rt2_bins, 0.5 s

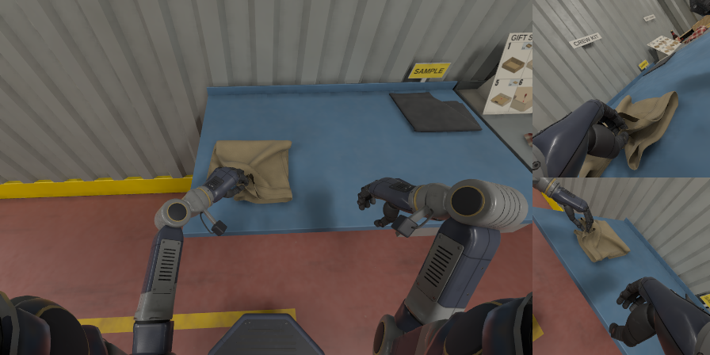R 374 -254 953, 0 0 -100, 91 41 0, 34, tips 15 22 124, 21 71 125, 4 71 125, -12 72 121, -27 74 109. L 513 77 867, 44 -34 -83, -68 48 -56, 0, tips 18 -46 121, 22 -61 126, 4 -56 124, -13 -57 122, -29 -58 110. Base. Head 0 53. Camera 107 0 1446, 61 0 -80, 0 -100 0

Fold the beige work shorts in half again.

0 128 128 128 128 128 128 164 128 128 128 128 128 128 128 128 128 128 128 128 128 128 128 124 131 131 128 128 128 174 128 135 129 128 124 128 128 124 129 128 125 127 129 124 127 128 128 128 128 128
